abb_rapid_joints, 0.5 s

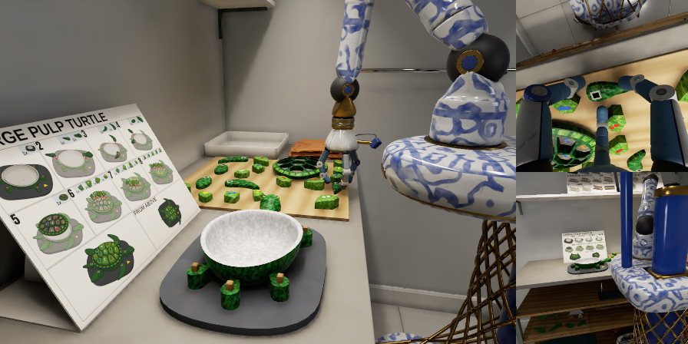R joints 31 35 8 140 -38 7 -32, 322 -115 835, -1 1 -100, 71 71 0, 52, tips 0 -34 147, 29 17 147, -29 17 146. Torso joints 590. Base. Camera 332 846 1149, 22 -93 -29, -97 -23 -1
MoveAbsJ [31.3,35.1,8.0,140.0,-38.4,7.2,-31.7], vmax, fine, tool0;
g_MoveTo 51.5;
Set_thumb [0.0,-34.1,146.6];
Set_index [29.1,16.9,146.6];
Set_middle [-28.9,17.0,146.4];
Set_torso [589.8];
Set_base [0.0,0.0,0.0];

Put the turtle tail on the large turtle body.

MoveAbsJ [26.0,37.5,4.1,139.3,-38.2,4.7,-29.3], vmax, fine, tool0;
g_MoveTo 52.0;
Set_thumb [0.0,-34.4,146.6];
Set_index [29.3,17.1,146.6];
Set_middle [-29.1,17.3,146.4];
Set_base [-0.2,0.0,0.0];
